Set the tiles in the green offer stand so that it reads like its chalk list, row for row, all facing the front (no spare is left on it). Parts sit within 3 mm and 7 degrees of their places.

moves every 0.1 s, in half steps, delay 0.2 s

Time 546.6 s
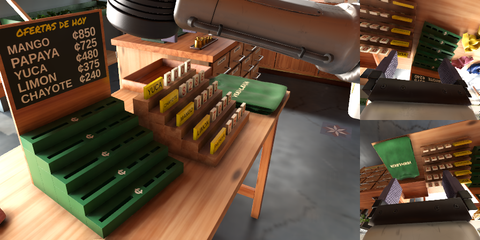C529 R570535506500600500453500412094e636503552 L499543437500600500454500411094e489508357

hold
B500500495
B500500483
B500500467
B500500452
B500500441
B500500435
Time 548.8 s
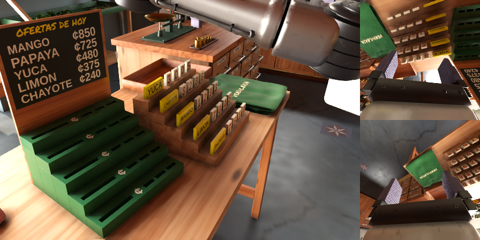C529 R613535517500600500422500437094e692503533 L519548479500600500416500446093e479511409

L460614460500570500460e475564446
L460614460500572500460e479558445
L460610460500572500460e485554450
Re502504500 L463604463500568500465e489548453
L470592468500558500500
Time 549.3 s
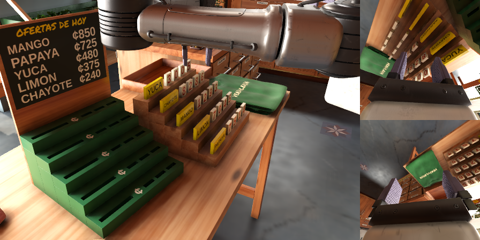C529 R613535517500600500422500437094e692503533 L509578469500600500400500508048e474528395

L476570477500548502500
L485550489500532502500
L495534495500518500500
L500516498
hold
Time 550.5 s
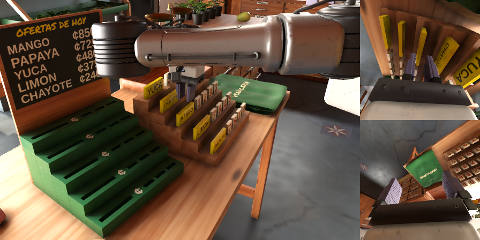C529 R613535517500600500422500437094e692503533 L504600464500600500411500546022e473539390

L500528500
L500514500
hold
L500502500
hold
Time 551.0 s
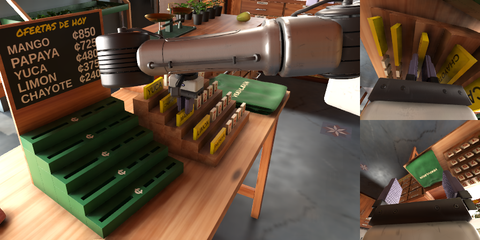C529 R613535517500600500422500437094e692503533 L504608464500600500411500546010e474543390

hold
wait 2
L500480500
L500454498e494470491
L491426496502502502500
L479410490503504503500
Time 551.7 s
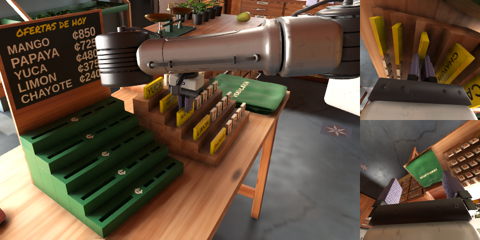C529 R613535517500600500422500437094e692503533 L504603464500600500411500546009e473540390

L460412478503504503500
L442428468501504504500
L427450459501504504500
L416468454503504505500
L411486450503504505500e500488428
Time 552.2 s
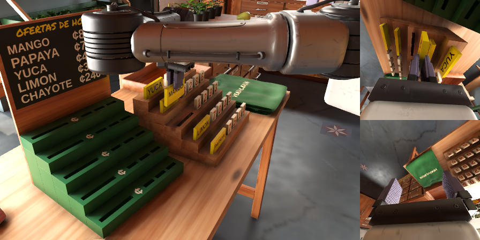C529 R613535517500600500422500437094e692503532 L491583457497600502413496550009e472530377

L409496451501504504500e504490436
L409500451501504504500
L409504451503504505500
L410506449503504505500
L411504450503504505500
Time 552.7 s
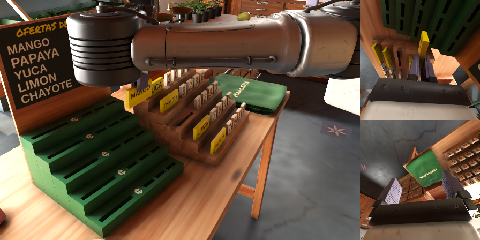C529 R613535517500600500422500437094e692503533 L466581443493600505416491553009e473529359

L409502451503504505500
L408504449501504506500
L408504449501504506500
L409504451503504505500e504496481
L411504452503504503500e503494487
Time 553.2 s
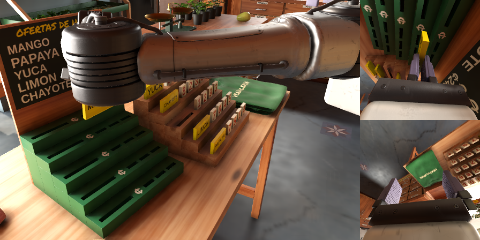C529 R613535517500600500422500437094e692503533 L441582429489599508418486556009e475530349

L416504454503504503500
L428506461501504506500
L442512470501502504500
L466518485
L485520497500500502500
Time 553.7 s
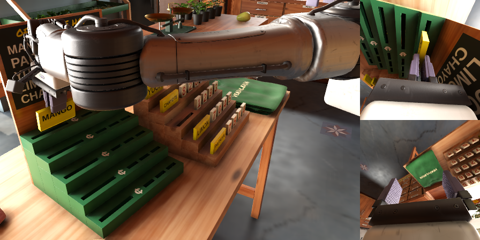C529 R613535517500600500422500437094e692503533 L420584417486598510421483559009e476530348

L496514501
hold
hold
hold
L500502502
L501506504502502500500
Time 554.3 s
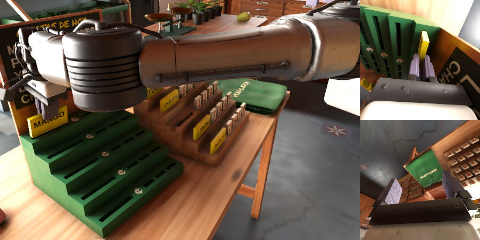C529 R613535517500600500422500437094e692503533 L418587417485598511421482559009e476531349

L501508504502502498500
L498510502
L498510502498500498500
L498510502497500497500
L498508502497500495500
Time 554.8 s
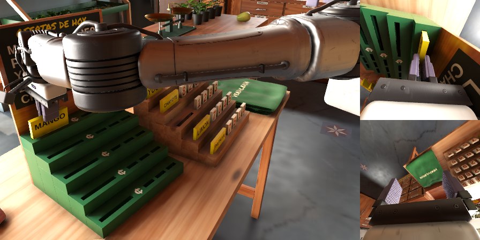C529 R613535517500600500422500437094e692503533 L418589417487599511421483559009e475532350

L498508502
L498506502500500498500
hold
hold
L500500502500500500513
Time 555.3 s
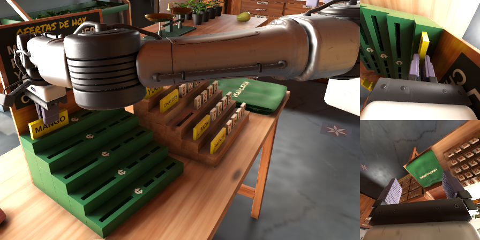C529 R613535517500600500422500437094e692503533 L417591418490599508421487559009e475532352

hold
hold
hold
hold
hold
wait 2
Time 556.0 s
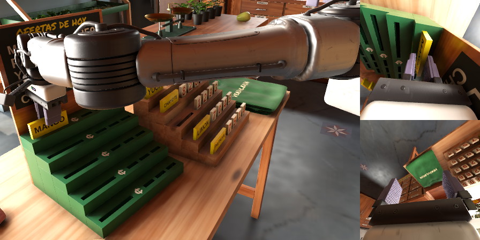C529 R613535517500600500422500437094e692503532 L418591418490599509421487559022e475532352

hold
hold
hold
hold
hold
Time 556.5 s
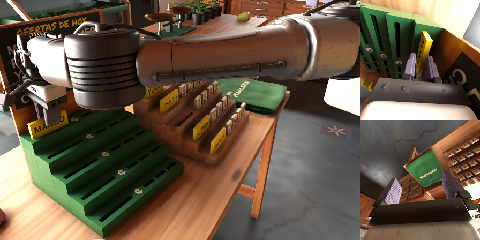C529 R613535517500600500422500437094e692503533 L418591418490599509421487559022e475532352

hold
L504476499
L513452503500500498500
L541448526499496496500
L567458552497494497500e497482507
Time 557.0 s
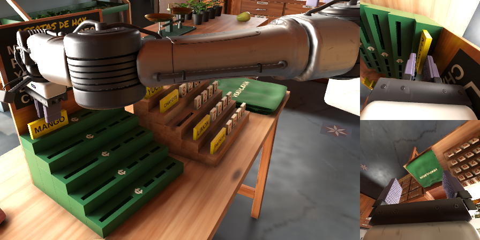C529 R613535517500600500422500437094e692503533 L419586418490599509421487559022e475531351

L583466565497494497500e492484520
L583470569497494497500e494486530
L580478572497494495500
L577484579497496495500
L573492586497496497500
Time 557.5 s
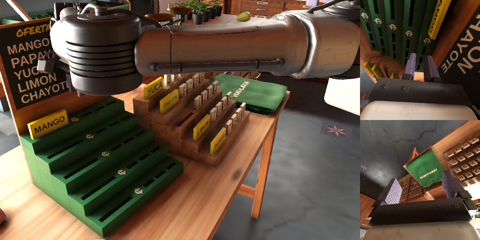C529 R613536517500600500422500437094e692503533 L439577435493600505417491555022e473527357

L567498589497496497500
L564500590499496496500e495492579
L564500592499494496500
L564500590497496497500
L564502590497496497500
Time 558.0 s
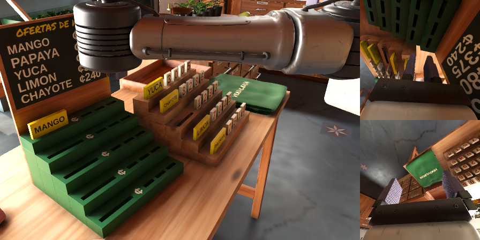C529 R613535517500600500422500437094e692503533 L458576460496600503414495551022e472526377

L566500592
L567498589500496498500e518494586
L567496587
L567496587500498498500
L567500589500498498500
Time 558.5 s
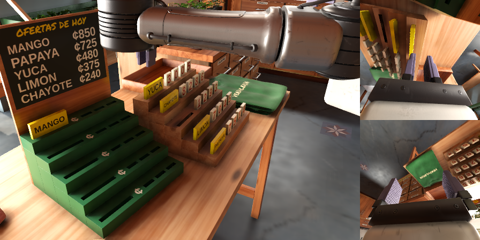C529 R613535517500600500422500437094e692503533 L476575484498600501412498548022e476526402

L566502592500498498500
L562504593500498498500e548502594
Re500500500 L557508590e556500592
L551510581e553504580
L543512562500498500500e547510563
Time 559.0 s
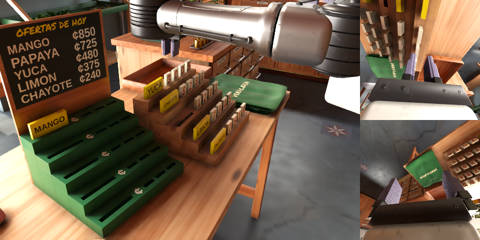C529 R613535517500600500422500437094e692503533 L493576510500600500412500547022e488527428

L525514539e531508538
L510522518500500500500e514510517
L503514503
hold
hold
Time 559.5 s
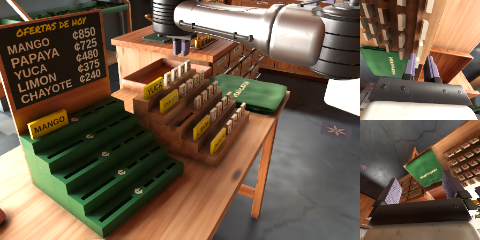C529 R613536517500600500422500437094e692504532 L500580519500600500411500546022e495529438

L500500500
L500504500
L500524500
L500544500
L500550500502500500500
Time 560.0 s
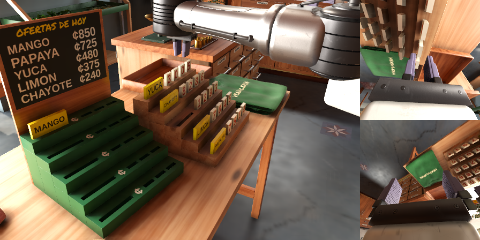C529 R613535517500600500422500437094e692503532 L500582519500600500411500546022e495530438

L500544500502500500478
L500528498
L500514500
hold
hold
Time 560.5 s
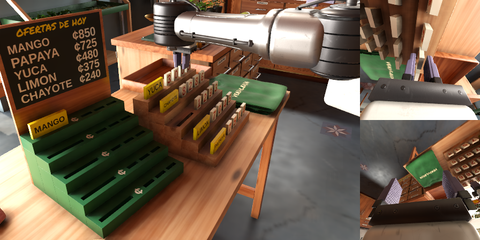C529 R613535517500600500422500437094e692504532 L500592519500600501411500546019e496536438

L500500500
hold
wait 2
L500476500
L498448498
L490420492501504504500
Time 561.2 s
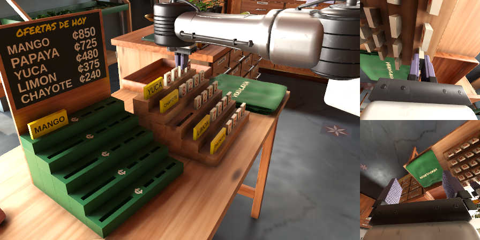C529 R613535517500600500422500437094e692504532 L500592519500600501411500546009e496535438

Re500498500 L481408480501506506500e478444474
L464420457503506505500e462448451
L444444435503506505500e449466430
L435474420503506505500e446484416
L434492417503506503500e449496411
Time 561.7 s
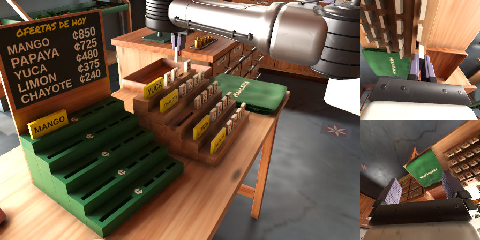C529 R613535517500600500422500437094e692503533 L494571513496600503413495550009e487523427

L433510415501504504500e455506412
L433516415503504505500e461504410
L435524414503506505500e467508409
L437526414501506506500e473512410
L436526418503504503500e479516415
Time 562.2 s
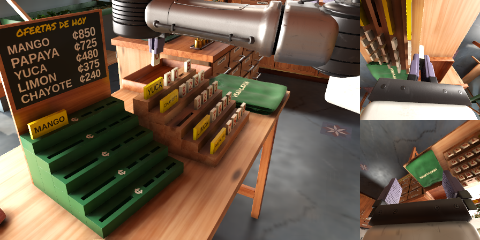C529 R613536517500600500422500437094e692503532 L476571489491599507416489554009e476524402

L435530420503504503500e484516413
L433532421501506506500e490514418
L434534425501504506500e494514428
L441532438503504503500e497510441
L453532453
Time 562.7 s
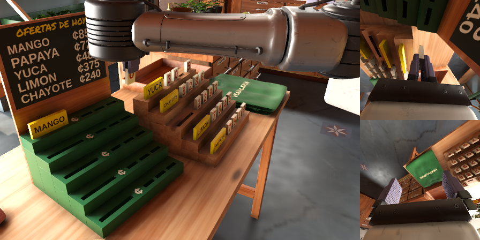C529 R613536517500600500422500437094e692503532 L458579466487599509420484558009e472528379

L470530474500502502500
L488526492
L496514501500500502500
hold
hold
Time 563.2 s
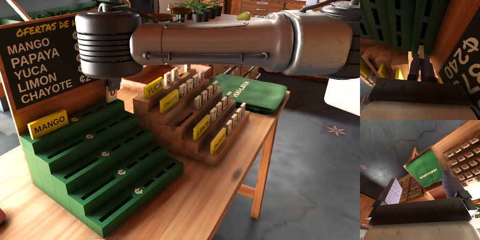C529 R613535517500600500422500437094e692503532 L449587458486598511421482559009e472531374

hold
L500502500
L500504500502498498500
L500508498
L498510498
L498510500500500498500
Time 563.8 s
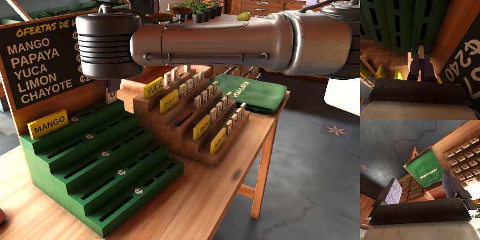C529 R613535517500600500422500437094e692503533 L449588458486598511421482558009e472531373

L498510502499500496500
L498508502497500495500
L498508502
L498506502497500497500
hold
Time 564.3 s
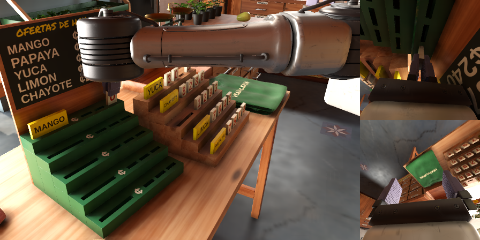C529 R613535517500600500422500437094e692503533 L448591458489599510420486558009e472532375

L500504500
hold
hold
L500502500500500500513
hold
L500502500
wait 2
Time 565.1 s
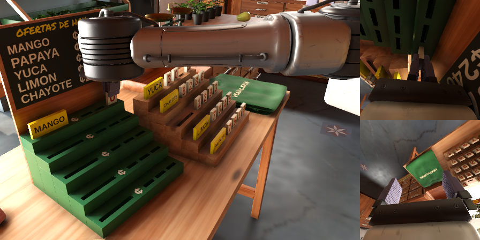C529 R613535517500600500422500437094e692503533 L448591458491599509420487559009e472532376

hold
hold
hold
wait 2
L502478498
L508456500500498500500
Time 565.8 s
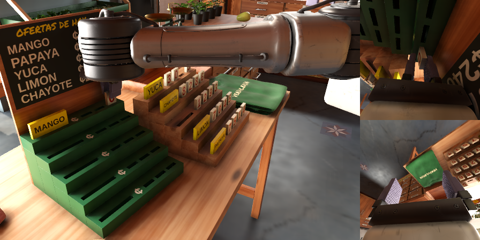C529 R613535517500600500422500437094e692503533 L448592458491599509420487559022e472533376

L529444518498496498500
L552444538497494495500
L566454555497494495500e503476549
L571464562497494497500e505476558
L571478568497494497500
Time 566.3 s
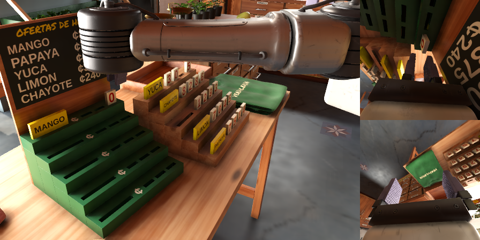C529 R613535517500600500422500437094e692503533 L456579464492599507418490556022e472527381

L568488573495494495500
L565496578497494495500
L561502580497494497500
L559504581497496497500
L560502583499496496500e532498589
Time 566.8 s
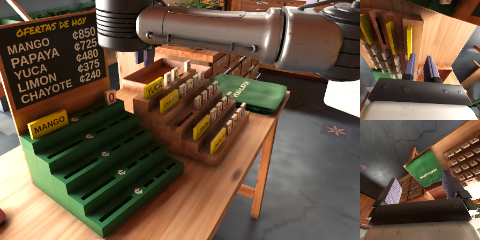C529 R613535517500600500422500437094e692504532 L474575483496600503414495552022e476526403

L560500583499496496500e537492584
L558496583498496498500
L558498583498496498500
L558500583
L554504582500498498500
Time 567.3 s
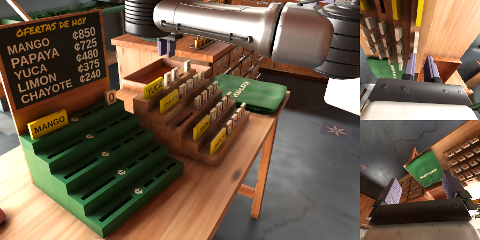C529 R613536517500600500422500437094e692503533 L491575506498600501412498548022e487526427

L549508579
L543512570500498500500
L533514556
L520518532
L507520513
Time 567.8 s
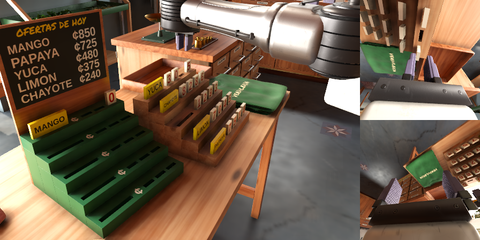C529 R613535517500600500422500437094e692503533 L504577527500600500411500546022e505529447

hold
L498504500
hold
hold
L500522498e500506498
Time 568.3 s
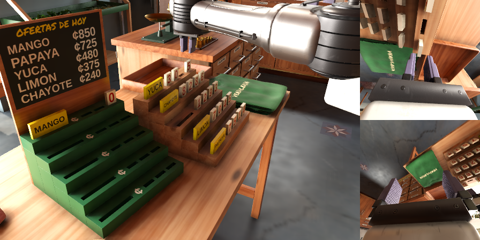C529 R613535517500600500422500437094e692503533 L506580530500600500411500546022e507530449

Re500502500 L500546498500500498500e502518498
L502554498
L502546498500500500478
L500526502
L498514502
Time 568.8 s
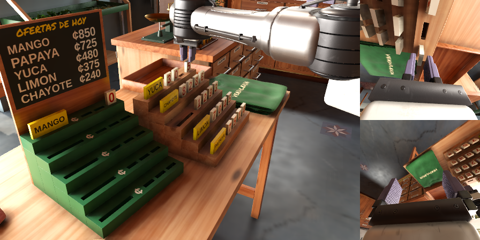C529 R613535517500600500422500437094e692503532 L506590530500600500411500546022e507535449

L500504500
hold
hold
hold
hold
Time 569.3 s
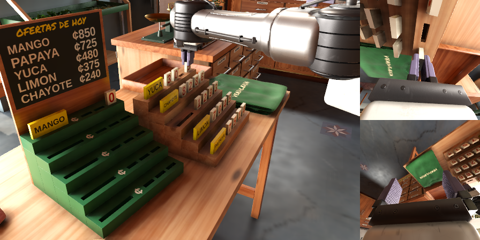C529 R613535517500600500422500437094e692503533 L506592530500600500411500546009e508536449

hold
L500476500
L497452497
L487434480502502502500
L476432456503504503500
Re500498500 L465440434503504503500e432456433
